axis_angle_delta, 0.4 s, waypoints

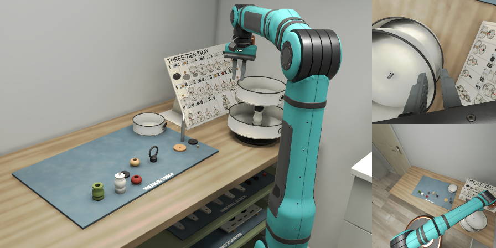R 650 90 988, 0 0 -100, 27 96 0, 20. Camera -835 310 1497, 90 -2 -43, 0 -100 4

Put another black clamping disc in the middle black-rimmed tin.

position: -6.2 6.7 1.4; rotation: -0.01 0.00 1.00 7.3
